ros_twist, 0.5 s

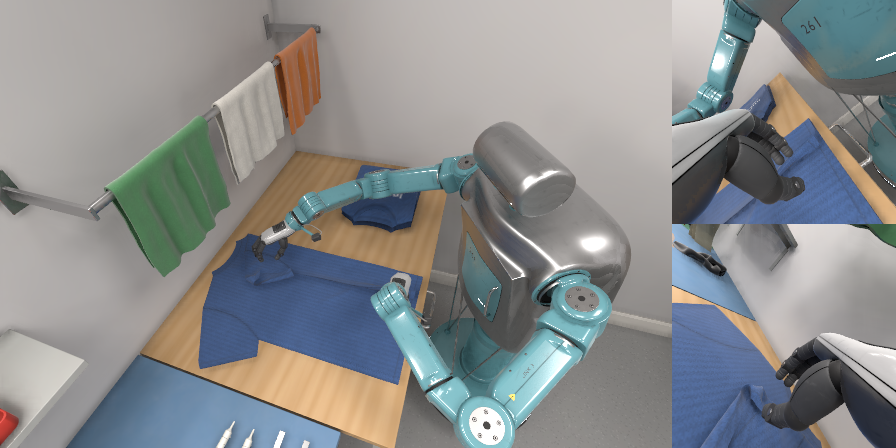R 749 -224 890, 34 5 -94, 93 15 34, 35, tips 15 22 124, 21 72 125, 4 72 126. L 389 12 882, -6 -13 -99, 43 89 -14, 29, tips 15 -25 125, 21 -69 125, 4 -69 125. Base. Camera 614 541 1730, -8 -71 -69, -98 17 -6

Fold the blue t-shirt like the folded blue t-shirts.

right_twist: {linear: {x: 0.000, y: 0.000, z: 0.000}, angular: {x: 0.00, y: 0.00, z: 0.00}}
right_gripper: {position: 0.035}
right_thumb: {thumb_x: 0.000, thumb_y: 0.000, thumb_z: 0.000}
right_index: {index_x: 0.000, index_y: 0.000, index_z: 0.000}
right_middle: {middle_x: 0.000, middle_y: 0.000, middle_z: 0.000}
left_twist: {linear: {x: 0.000, y: 0.000, z: 0.000}, angular: {x: 0.00, y: 0.00, z: 0.00}}
left_gripper: {position: 0.030}
left_thumb: {thumb_x: 0.000, thumb_y: 0.000, thumb_z: 0.000}
left_index: {index_x: 0.000, index_y: 0.000, index_z: 0.000}
left_middle: {middle_x: 0.000, middle_y: 0.000, middle_z: 0.000}
cmd_vel: {linear: {x: 0.011, y: 0.127}, angular: {z: -0.416}}
